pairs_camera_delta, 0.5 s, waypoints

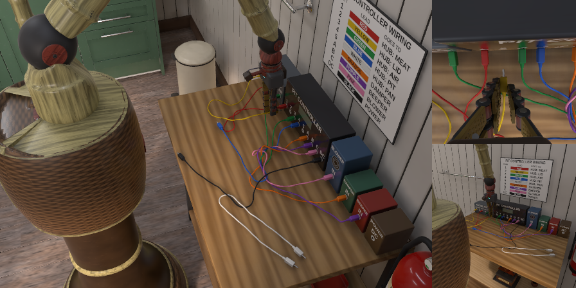R 193 -122 1542, 9 69 71, 30 67 -68, 12. Base. Camera 1088, -3 -70 -71

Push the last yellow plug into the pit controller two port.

position x=+19 y=+6 z=+15 rotation rx=+0.5 ry=+0.5 rz=+0.0 grip=-12 | base forward=+0 left=+0 turn_left=+0.0
